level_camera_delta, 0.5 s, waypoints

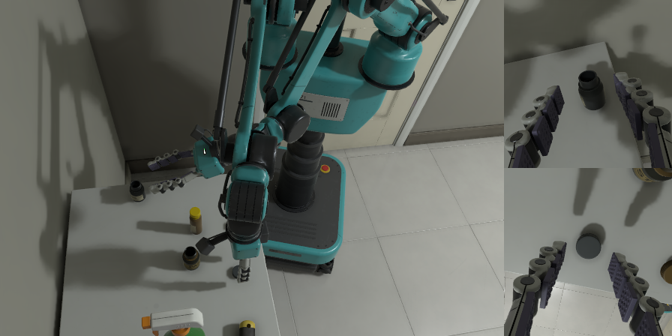R 27 882 393, -1 100 0, -19 0 98, 48. L -177 855 600, -91 38 -16, -17 0 99, 57. Camera 934, 5 80 59, 100 -6 0

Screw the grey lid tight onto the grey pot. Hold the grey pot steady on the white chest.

R500500500501363500500 L500500500500500500500
